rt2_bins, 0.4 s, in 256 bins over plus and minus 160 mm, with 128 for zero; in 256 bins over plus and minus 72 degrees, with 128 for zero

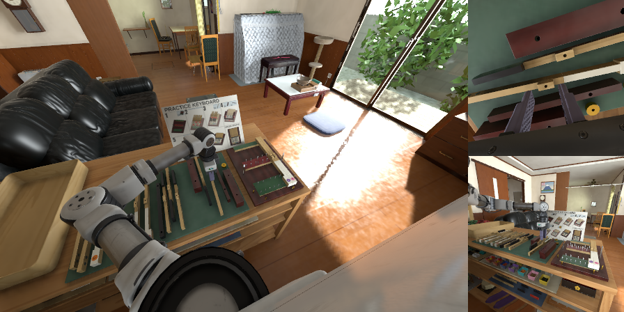R 704 -92 78, 0 0 -100, 100 -5 0, 38. Base. Camera 245 -29 671, 65 -25 -72, -37 -93 0

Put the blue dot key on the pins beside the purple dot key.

0 128 128 106 128 128 129 168 128 128 128
